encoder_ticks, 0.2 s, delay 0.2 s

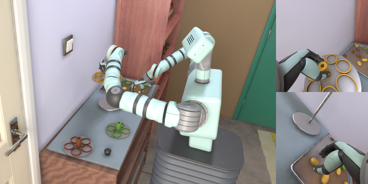R joints 31 99 -50 128 52 -45 78, 417 -362 52, 0 0 -100, 100 7 0, 35, tips 12 16 104, 18 63 106, 3 64 105. L joints 95 18 -54 75 84 -85 92, 557 -155 264, -12 -37 -92, -97 25 2, 19, tips 13 -22 104, 18 -52 106, 3 -53 105. Torso joints 223. Base. Camera 94 1142 948, 18 -85 -50, -95 -27 12
2398,3169,1481,3506,2642,1535,2932,35,12,16,104,18,63,106,3,64,105,3128,2252,1437,2901,3008,1079,3094,19,13,-22,104,18,-52,106,3,-53,105,223,0,0,2048

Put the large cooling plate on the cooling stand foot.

2399,3169,1481,3507,2642,1533,2933,36,12,15,104,18,64,106,4,63,105,3158,2152,1428,2798,2981,1123,3054,4,16,-39,99,17,-40,101,3,-48,103,223,0,0,2048
